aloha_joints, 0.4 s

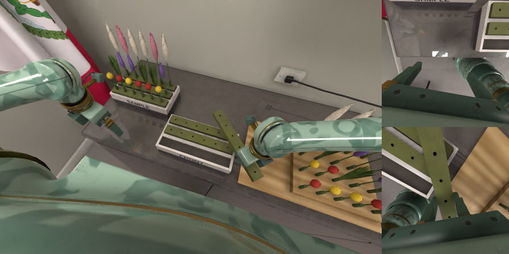R joints 89 30 -118 123 83 -80 80, 339 -110 127, 11 2 -99, 70 -72 6, 38. L joints -35 76 24 139 100 -101 59, 276 373 203, 6 -1 -100, -24 -97 0, 110. Torso joints 385. Base. Camera 114 21 640, 48 16 -86, 31 -95 0
[-0.616, 1.330, 0.422, 2.424, 1.742, -1.762, 1.035, 1.00, 1.545, 0.526, -2.060, 2.148, 1.449, -1.400, 1.395, 0.35, 0.385, 0.000, 0.000, 0.000]

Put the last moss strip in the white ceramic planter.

[-0.616, 1.329, 0.423, 2.424, 1.742, -1.762, 1.033, 1.00, 1.531, 0.347, -2.043, 2.088, 1.459, -1.425, 1.233, 0.27, 0.385, 0.000, 0.000, 0.000]
